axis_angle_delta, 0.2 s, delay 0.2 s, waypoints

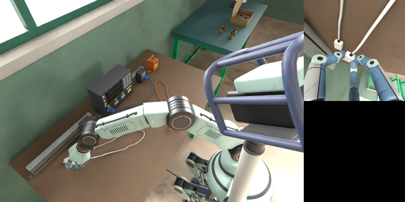R 571 477 47, 33 43 -84, -80 60 -1, 12, tips 0 -32 145, 3 2 145, -6 2 147. Base. Camera 92 557 885, 35 -55 -76, -84 -55 1

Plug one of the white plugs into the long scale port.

position: -0.4 -5.5 1.1; rotation: -0.01 0.01 -1.00 16.8; gripper: 3.9; thumb: 0.0 3.6 -1.9; index: -3.8 -2.2 -4.4; middle: 4.2 -2.2 -4.9
base: -0.1 -0.1 0.0
